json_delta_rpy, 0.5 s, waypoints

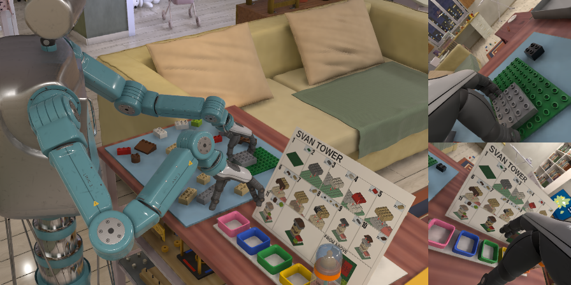R 467 -321 989, 0 0 -100, 100 0 0, 96, tips 15 -12 123, 21 106 124, 4 106 125. L 626 139 836, 0 0 -100, -94 -34 0, 69, tips 14 -5 124, 21 -88 125, 4 -88 125. Base. Camera 114 -1454 1852, 22 84 -50, 97 -25 1

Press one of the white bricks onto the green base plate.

{"right": {"position": {"x": -0.2, "y": -0.1, "z": -0.1}}, "left": {"position": {"x": 0.0, "y": 21.7, "z": 110.1}, "rotation": {"roll": -0.2, "pitch": 0.1, "yaw": -19.9}, "grip": 0.76, "thumb": {"thumb_x": 1.0, "thumb_y": 2.3, "thumb_z": 0.0}, "index": {"index_x": 0.0, "index_y": -3.0, "index_z": -0.1}, "middle": {"middle_x": 0.0, "middle_y": -2.3, "middle_z": 0.0}}, "base": {"forward": -0.1, "left": 0.1, "turn_left": 0.0}}
